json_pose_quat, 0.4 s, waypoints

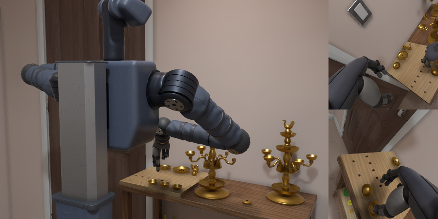R 413 32 107, -1 0 -100, 84 54 -1, 55, tips 15 12 125, 24 81 126, 6 82 125, -10 40 66, -21 39 60. L 460 220 343, 0 0 -100, -86 50 0, 47, tips 15 -16 124, 24 -78 126, 7 -77 125, -10 -40 66, -22 -39 59. Base. Camera -876 -654 529, 89 45 -12, 45 -89 0
{"right": {"position": [0.413, 0.032, 0.107], "rotation": [0.004, -0.479, -0.878, 0.001], "gripper": 0.055, "thumb": [0.015, 0.012, 0.125], "index": [0.024, 0.081, 0.126], "middle": [0.006, 0.082, 0.125], "ring": [-0.010, 0.040, 0.066], "little": [-0.021, 0.039, 0.060]}, "left": {"position": [0.460, 0.220, 0.343], "rotation": [0.001, 0.498, -0.867, -0.002], "gripper": 0.047, "thumb": [0.015, -0.016, 0.124], "index": [0.024, -0.078, 0.126], "middle": [0.007, -0.077, 0.125], "ring": [-0.010, -0.040, 0.066], "little": [-0.022, -0.039, 0.059]}, "base": [0.000, 0.000, 0.000]}

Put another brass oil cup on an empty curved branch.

{"right": {"position": [0.415, 0.057, 0.066], "rotation": [-0.001, -0.509, -0.861, -0.001], "gripper": 0.056, "thumb": [0.015, 0.011, 0.125], "index": [0.024, 0.082, 0.126], "middle": [0.006, 0.083, 0.125]}, "left": {"ring": [-0.010, -0.040, 0.065]}, "base": [0.000, 0.000, 0.001]}
